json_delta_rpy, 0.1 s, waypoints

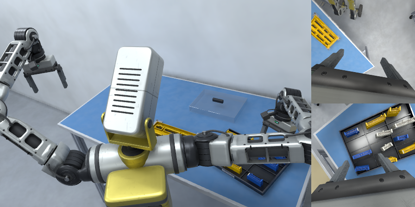R 201 -491 106, -18 31 -93, 86 51 0, 86. L 347 328 439, 0 0 -100, 0 100 0, 110. Base. Camera -566 -153 927, 82 8 -57, -2 -99 -17

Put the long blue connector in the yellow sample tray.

{"right": {"position": {"x": -5.4, "y": 0.3, "z": -30.1}, "rotation": {"roll": -1.2, "pitch": -0.4, "yaw": 7.5}}, "left": {"position": {"x": -0.2, "y": -0.5, "z": 0.2}}, "base": {"forward": 1.3, "left": 0.2, "turn_left": 0.0}}
